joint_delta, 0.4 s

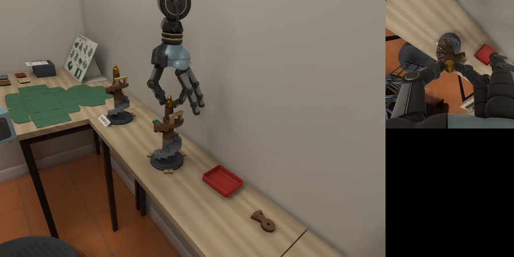R joints 18 22 -20 113 10 46 28, 534 -333 244, 0 0 -100, 31 -95 0, 19, tips 0 -22 175, 30 98 176, 0 19 178, -30 98 176. Torso joints 526. Camera -22 -760 550, 74 44 -50, 55 -83 9

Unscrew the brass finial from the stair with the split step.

R573491590499449497131485t500523490i500500500m500463482r500500500
